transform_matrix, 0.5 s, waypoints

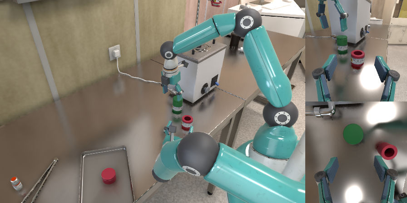R 449 -387 122, -9 -12 -99, -80 59 0, 74. L 401 -220 81, -22 -98 0, -98 22 0, 78. Camera 420 463 710, 11 -80 -60, -99 -14 0
right matrix: -0.587 -0.804 -0.094 0.449 -0.794 0.595 -0.124 -0.387 0.156 0.002 -0.988 0.122; gripper: 0.074
left matrix: 0.001 -0.976 -0.219 0.401 -0.001 0.219 -0.976 -0.220 1.000 0.001 0.000 0.081; gripper: 0.078

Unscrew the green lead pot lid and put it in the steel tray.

right matrix: -0.696 -0.709 -0.114 0.427 -0.699 0.706 -0.114 -0.430 0.161 0.001 -0.987 0.123
left matrix: 0.000 -0.976 -0.219 0.402 -0.002 0.219 -0.976 -0.220 1.000 0.001 -0.001 0.080
